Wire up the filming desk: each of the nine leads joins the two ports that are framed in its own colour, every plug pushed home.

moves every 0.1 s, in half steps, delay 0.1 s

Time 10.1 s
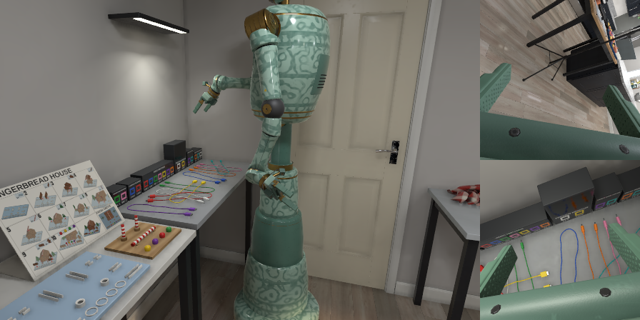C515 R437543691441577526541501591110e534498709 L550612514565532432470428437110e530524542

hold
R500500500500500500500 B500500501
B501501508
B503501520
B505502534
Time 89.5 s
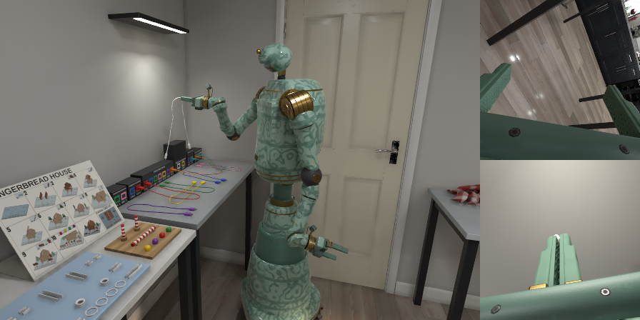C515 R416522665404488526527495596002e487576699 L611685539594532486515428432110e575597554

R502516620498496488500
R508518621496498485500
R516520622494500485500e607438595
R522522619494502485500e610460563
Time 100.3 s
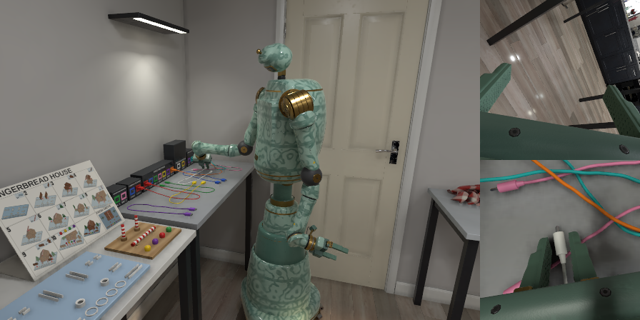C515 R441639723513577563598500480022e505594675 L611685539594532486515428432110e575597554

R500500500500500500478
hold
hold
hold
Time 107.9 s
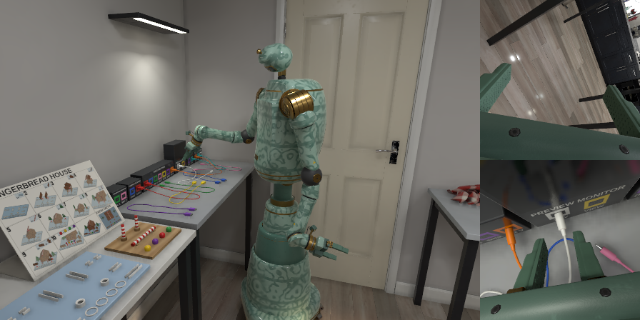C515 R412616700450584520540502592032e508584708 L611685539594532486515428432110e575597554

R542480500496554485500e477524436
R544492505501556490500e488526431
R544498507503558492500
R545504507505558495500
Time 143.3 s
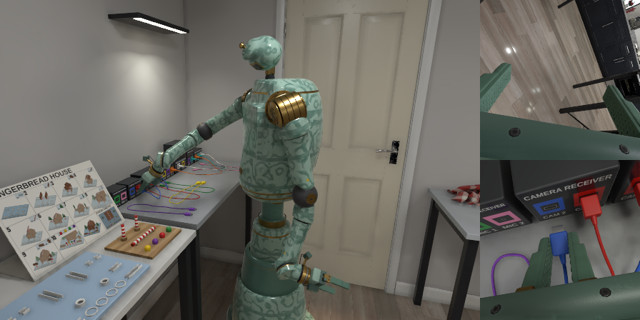C515 R375629590439577520531500595020e451563632 L592685482594532486515428432110e556597497

hold
hold
hold
hold
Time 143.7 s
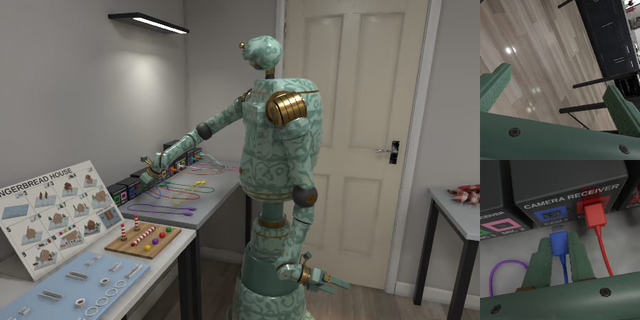C515 R373630591439577519530500595020e451562631 L592685482594532486515428432110e556597497

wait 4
R494500499502500500500
R486500498
R484498498
R488498502
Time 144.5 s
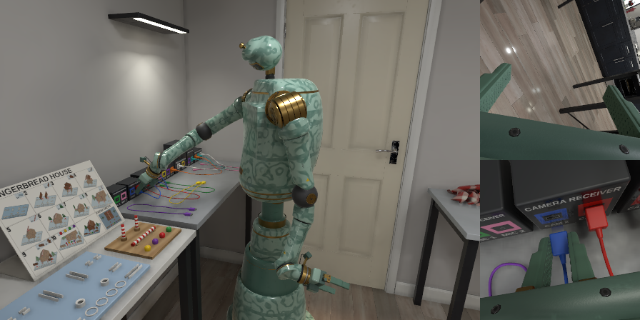C515 R371631591439577520530499595020e450562630 L592685482594532486515428432110e556597497

R489498504
R489498504
R490498502
R489500504
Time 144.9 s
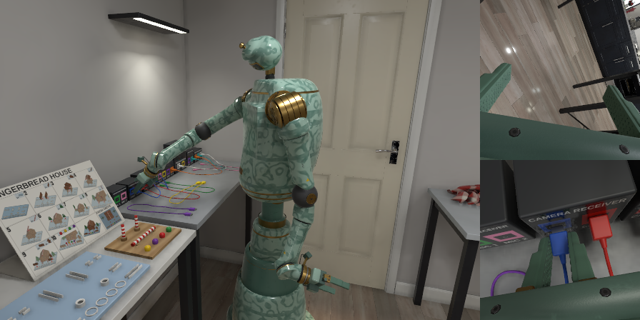C515 R369630592439577519530500595020e449562628 L592685482594532486515428432110e556597497

R489500504
hold
hold
R485500506
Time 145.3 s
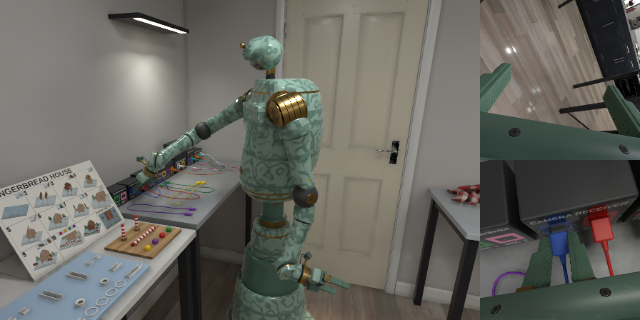C515 R368630592439577519530500595020e449561628 L593685482594533486515428432110e556597497

R478500509
R476500511
R474500510
R474500510
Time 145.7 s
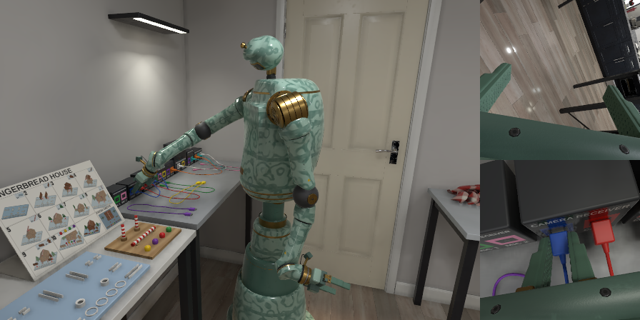C515 R366630592440578519530500596020e449561626 L593685482594533486515428432110e556597497

R483500507
R493500505
R502500502
R504500503
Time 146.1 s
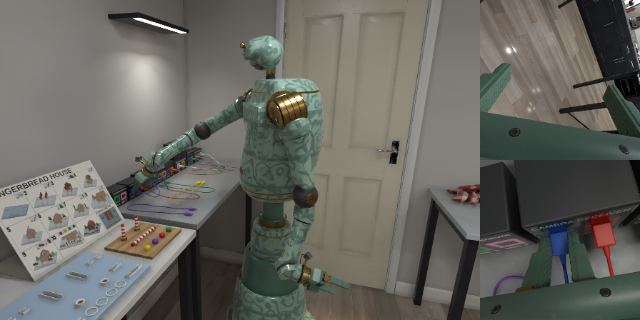C515 R366630592439577519530499595020e449561627 L593685482594532486515428432110e556597497

hold
hold
hold
R502500500500502500512
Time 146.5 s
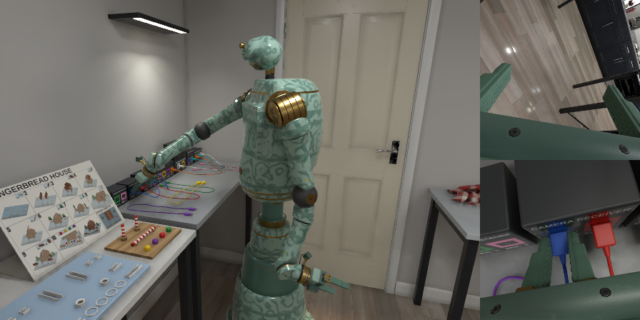C515 R366630592439577519529500596020e449561628 L592685482594532486515428432110e556597497

hold
hold
hold
hold
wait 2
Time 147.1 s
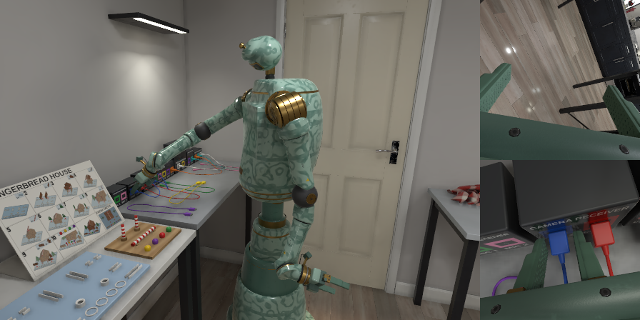C515 R367630592439577520530500595032e449562627 L592685482594532486515428432110e556597497

R522476491500498500489
R541452480
R561436473498494498500
R574438463499488496500
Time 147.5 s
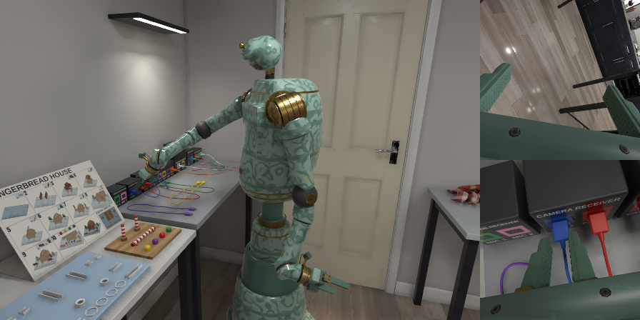C515 R373624589439577518529500596021e450561631 L592685482594532486515428432110e556597497

R579472445499476492500
R571510430498466488500
R546538448498472490500
R517548478499484494500
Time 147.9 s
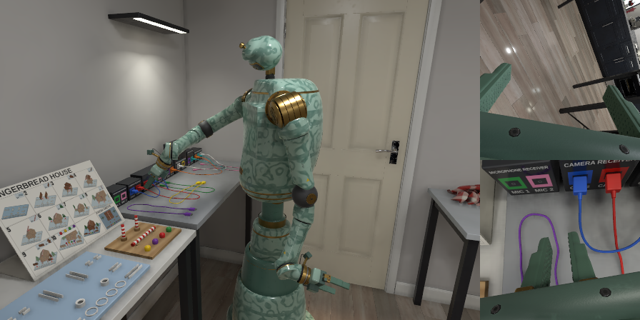C515 R388620577441581506510500600021e452560637 L592685482594532486515428432110e556597497

R505532497
R502510500
hold
hold
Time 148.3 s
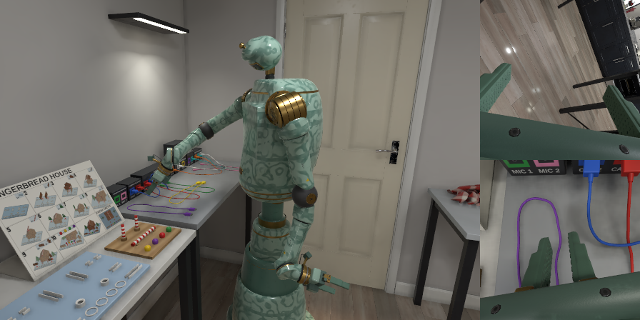C515 R389626576442582503506500600021e452562636 L592685482594532486515428432110e556597497

hold
hold
R498498502
hold
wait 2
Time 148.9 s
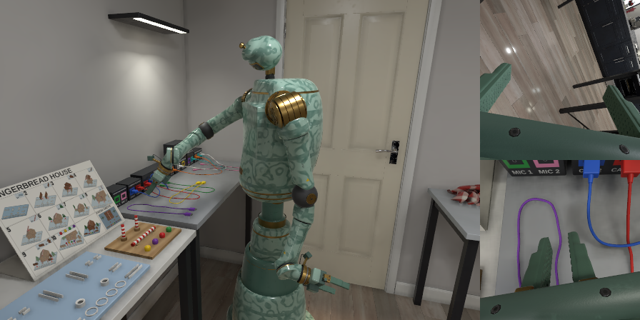C515 R389626576443582503506500600021e452562636 L592685482594532486515428432110e556597497

R480516499500500500492
R460532498
R456538495
R460540496
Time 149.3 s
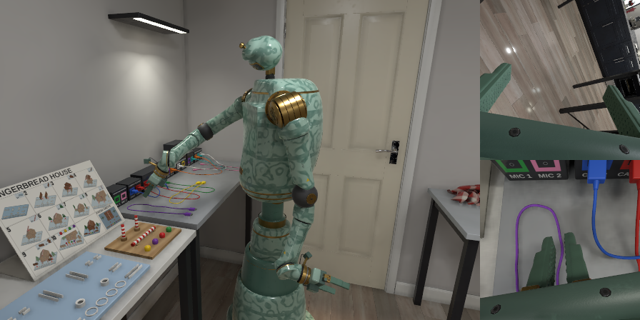C515 R384631576443582503506500600013e452563633 L592685482594532486515428432110e556597497

R474538498
R488532500
R496522499
R500514500
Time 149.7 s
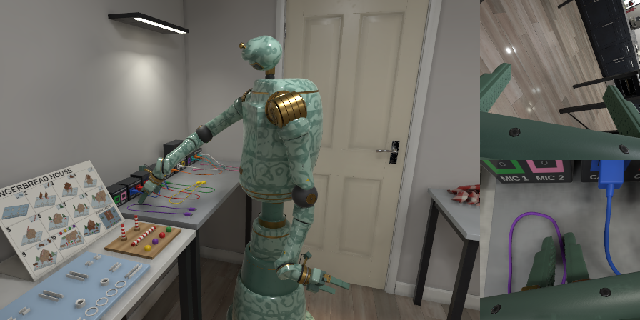C515 R379638576443582503506500600013e451565626 L592685482594532486515428432110e556597497

R500506500
R500502500
hold
hold
R500500500500500500487
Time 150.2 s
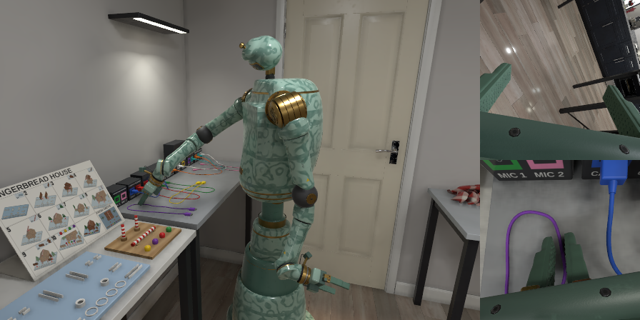C515 R379640575443582503506500600013e451566625 L592685482594532486515428432110e556597497

hold
hold
hold
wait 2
R507470493500498502500
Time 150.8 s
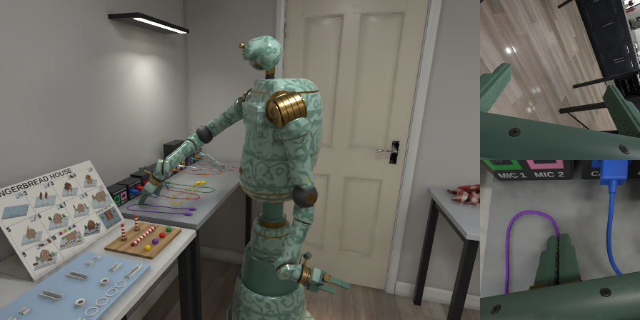C515 R379640575443582503506500600002e451566625 L592685482594532486515428432110e556597497

R518438487499498504500
R541420482497500508500
R564414479494500513500e507486550
R572412481492500515500
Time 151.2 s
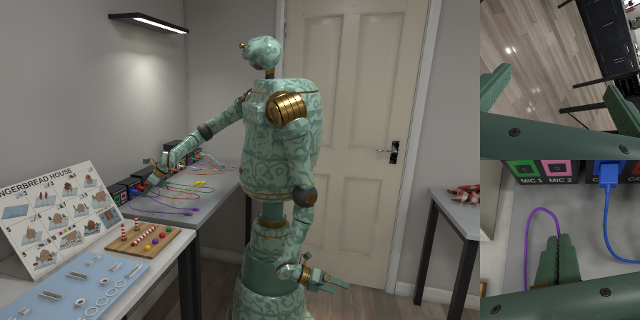C515 R385626572439579501505502600002e452564631 L592685482594532486515428432110e556597497

R565408482494502513500
R549398485494502511500
R532390489496500512500
R517384494497500510500
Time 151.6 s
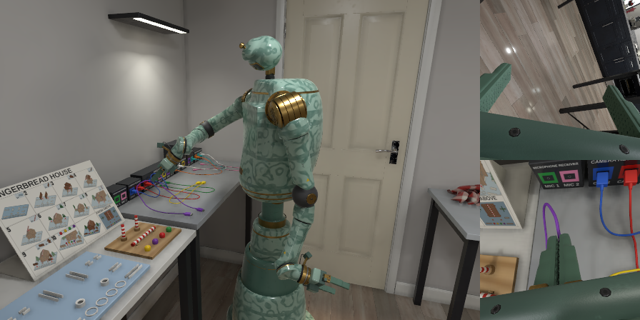C515 R398605569431572498504508600002e453561639 L592685482594532486515428432110e556597497

R506382499499502508500
R500380500499502506500
R498380500499500506500
R496382499499500506500
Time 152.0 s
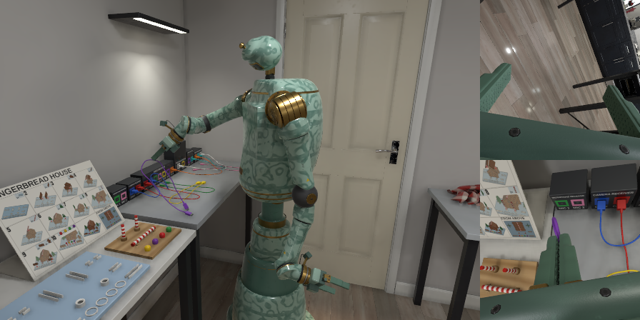C515 R400580568427568497504509599002e450554641 L592685482594532486515428432110e556597497

R496384499
R496394499499502504500
R496404499499502506500
R496418499
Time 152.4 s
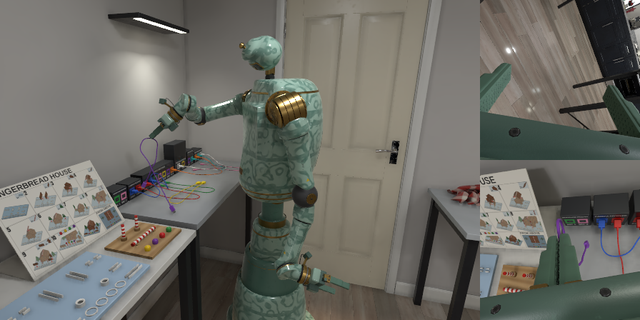C515 R399555568425566497504510599002e444544639 L592685482594532486515428432110e556597497

R496428499500500502500
R496434499499500504500
R498438500
R498446500500500502500
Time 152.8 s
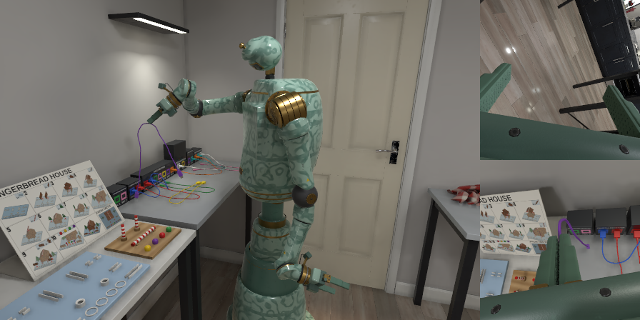C515 R398540568423564496504511599002e441534637 L592685482594532486515428432110e556597497

R498452500498500502500
R500458500
R500464500500500502500
R500478500
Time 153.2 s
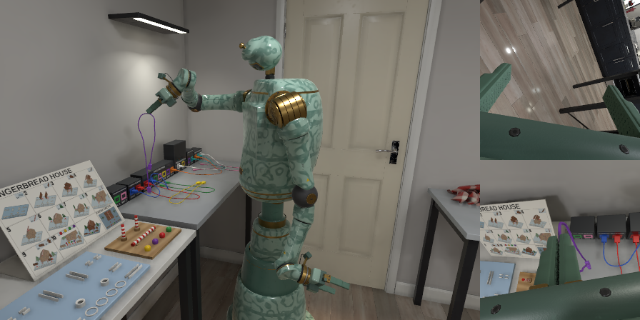C515 R398530568422563496504512599002e440526636 L592685482594532486515428432110e556597497

hold
hold
hold
R500500500
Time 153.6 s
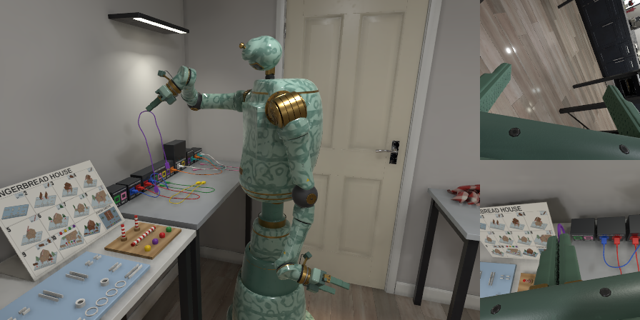C515 R398528568422563496504512599002e440524636 L592685482594532486515428432110e556597497

hold
hold
hold
hold
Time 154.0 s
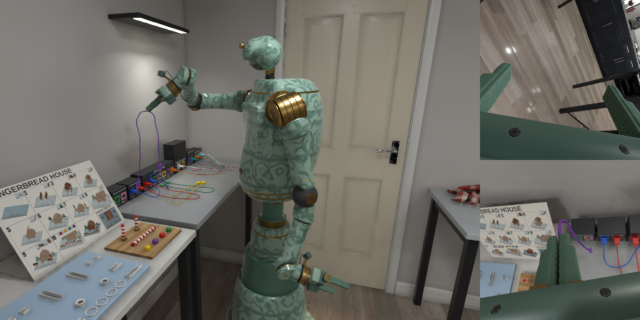C515 R398528568422563496504512599002e440524636 L592685482594532486515428432110e556597497

hold
hold
hold
hold
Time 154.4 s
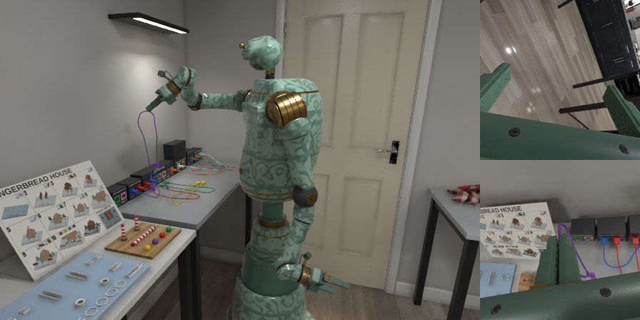C515 R398528568422563496504512599002e440524636 L592685482594532486515428432110e556597497

hold
hold
hold
hold
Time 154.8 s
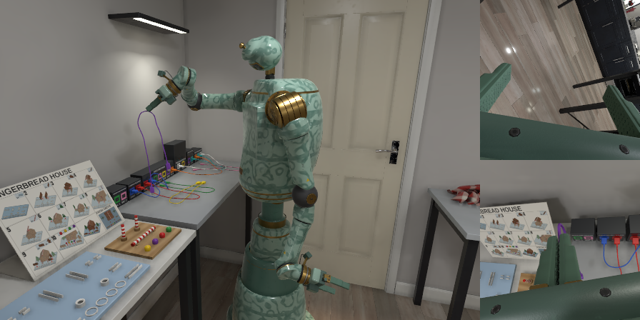C515 R398528568422563496504512599002e440524636 L592685482594532486515428432110e556597497

hold
hold
hold
hold
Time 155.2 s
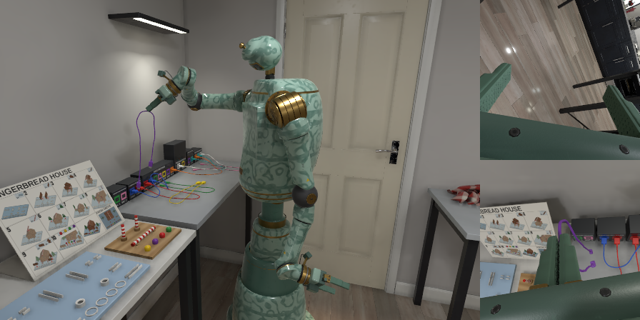C515 R398528568422563496504512599002e440524636 L592685482594532486515428432110e556597497

hold
hold
hold
hold
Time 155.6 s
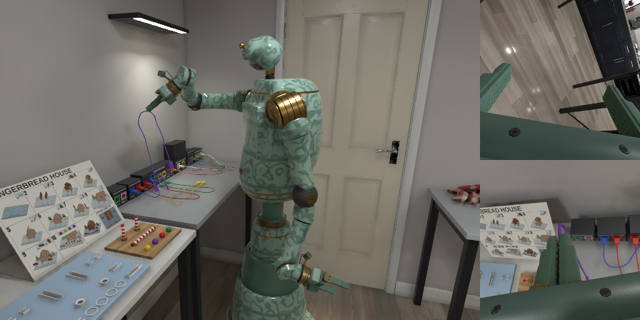C515 R398528568422563496504512599002e440524636 L592685482594532486515428432110e556597497

hold
hold
hold
hold
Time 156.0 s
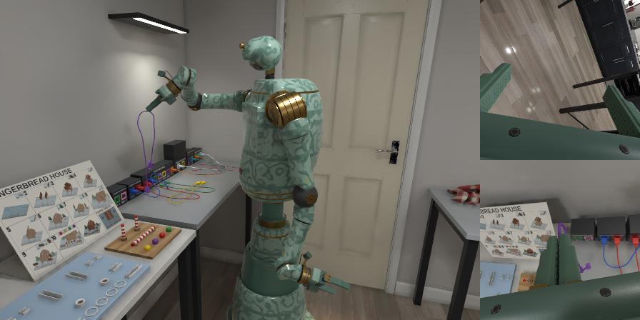C515 R398528568422563496504512599002e440524636 L592685482594532486515428432110e556597497

hold
hold
hold
hold
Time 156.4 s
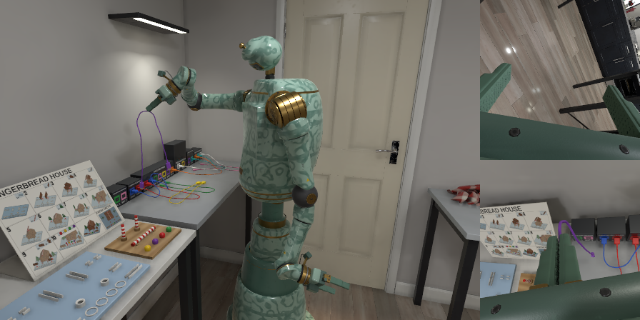C515 R398528568422563496504512599002e440524636 L592685482594532486515428432110e556597497

hold
hold
hold
hold
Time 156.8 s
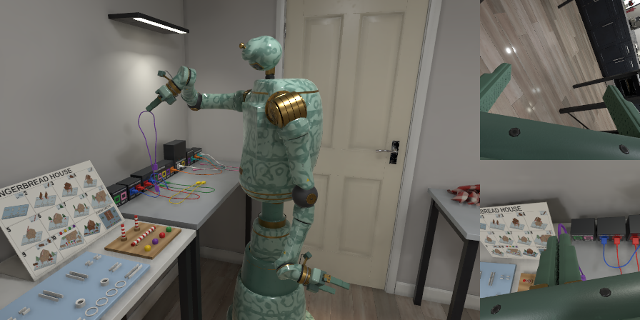C515 R398528568422563496504512599002e440524636 L592685482594532486515428432110e556597497

hold
hold
hold
hold
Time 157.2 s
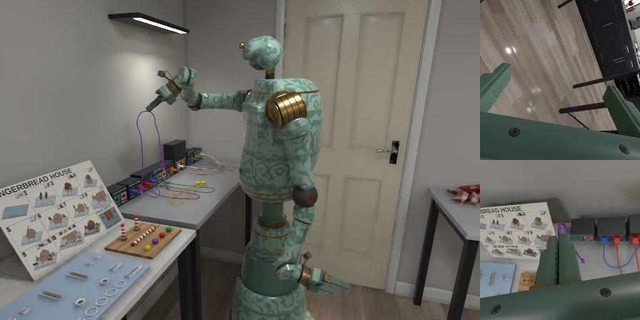C515 R398528568422563496504512599002e440524636 L592685482594532486515428432110e556597497

hold
hold
hold
hold
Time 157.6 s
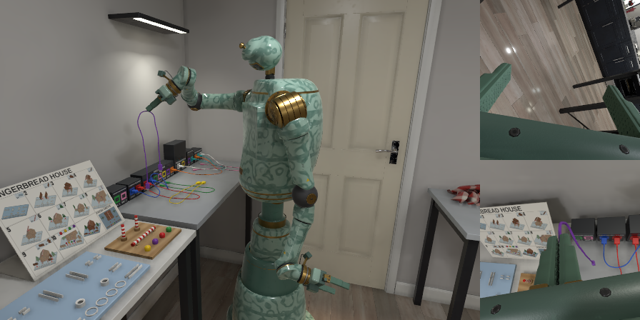C515 R398528568422563496504512599002e440524636 L592685482594532486515428432110e556597497

hold
hold
hold
hold
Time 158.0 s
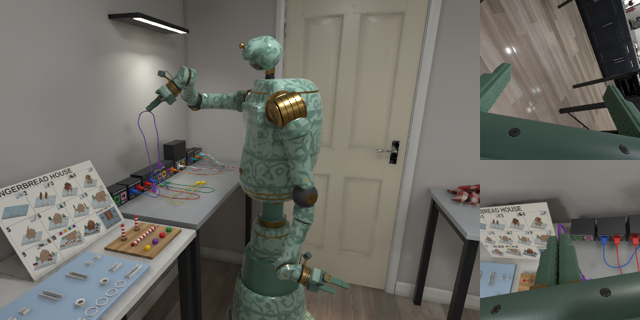C515 R398528568422563496504512599002e440524636 L592685482594532486515428432110e556597497

hold
hold
hold
hold
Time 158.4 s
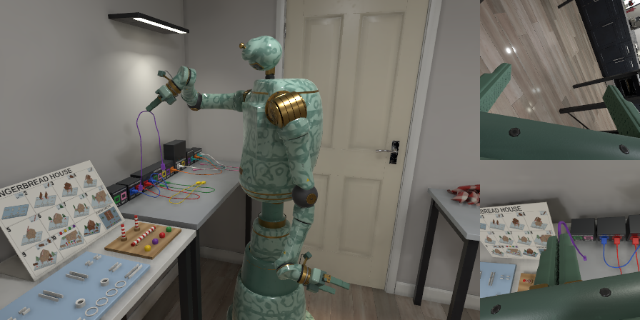C515 R398528568422563496504512599002e440524636 L592685482594532486515428432110e556597497

hold
hold
hold
hold
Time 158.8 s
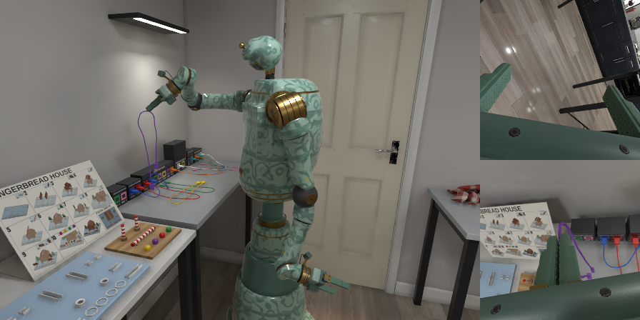C515 R398528568422563496504512599002e440524636 L592685482594532486515428432110e556597497

hold
hold
hold
hold
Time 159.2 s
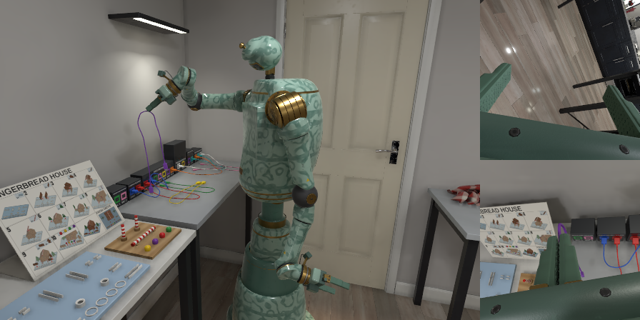C515 R398528568422563496504512599002e440524636 L592685482594532486515428432110e556597497

hold
hold
hold
hold
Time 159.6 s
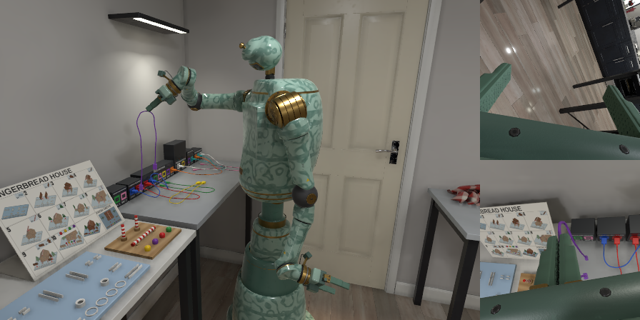C515 R398528568422563496504512599002e440524636 L592685482594532486515428432110e556597497

hold
hold
hold
hold
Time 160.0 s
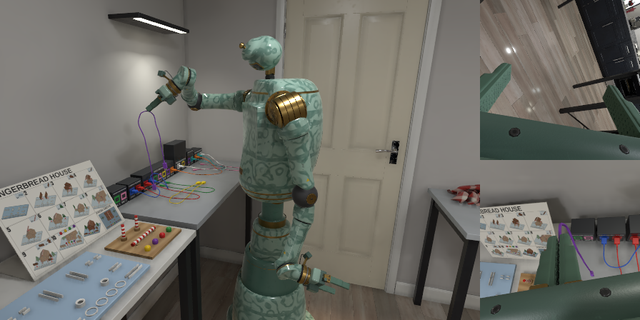C515 R398528568422563496504512599002e440524636 L592685482594532486515428432110e556597497

hold
hold
hold
hold
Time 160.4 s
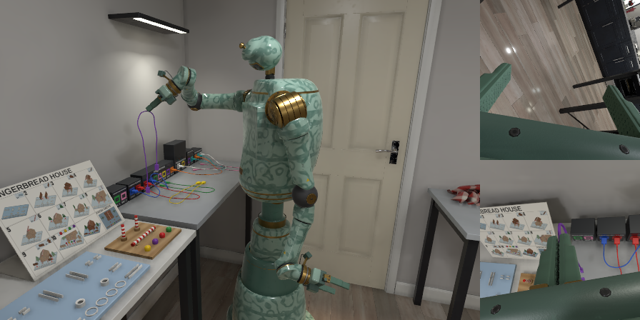C515 R398528568422563496504512599002e440524636 L592685482594532486515428432110e556597497

hold
hold
hold
hold
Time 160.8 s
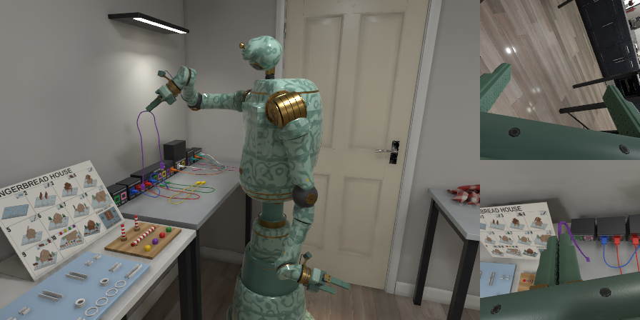C515 R398528568422563496504512599002e440524636 L592685482594532486515428432110e556597497

hold
hold
hold
hold
